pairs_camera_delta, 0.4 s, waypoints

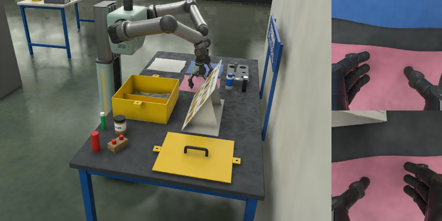R 211 -164 2072, -2 87 49, -97 -14 21, 58, tips 0 -39 145, 23 37 147, 0 37 147, -23 37 147. L 265 -256 2234, 0 87 49, 97 13 -22, 58, tips 0 39 145, 23 -37 147, 0 -37 147, -23 -37 147. Base. Camera 912, 1 -87 -49

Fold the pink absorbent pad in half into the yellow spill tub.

R: position x=+3 y=+16 z=+8 grip=-1 thumb thumb_x=+0 thumb_y=+0 thumb_z=+0 index index_x=+0 index_y=+0 index_z=+0 middle middle_x=+0 middle_y=+0 middle_z=+0 ring ring_x=+0 ring_y=+0 ring_z=+0 | L: position x=-1 y=+15 z=+9 grip=-1 thumb thumb_x=+0 thumb_y=+0 thumb_z=+0 index index_x=+0 index_y=+0 index_z=+0 middle middle_x=+0 middle_y=+0 middle_z=+0 ring ring_x=+0 ring_y=+0 ring_z=+0 | base forward=+0 left=+0 turn_left=+0.0
